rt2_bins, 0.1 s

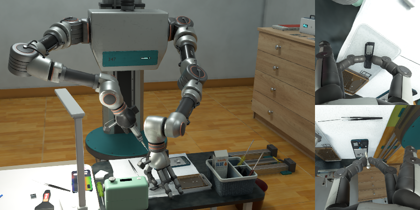R 470 -30 134, -15 50 -85, -98 -19 6, 0, tips 0 -10 144, 23 87 141, 0 7 146, -23 87 141. L 656 6 10, 8 4 -100, -86 -49 -9, 12, tips 0 17 130, 23 -89 140, 0 -12 131, -23 -92 138. Camera 1861 -316 748, -92 24 -32, 24 97 2

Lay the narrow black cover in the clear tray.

0 128 128 128 128 128 128 255 128 128 128 128 128 128 128 128 128 128 128 128 128 128 127 128 128 128 255 128 128 128 128 128 128 128 128 128 128 128 128
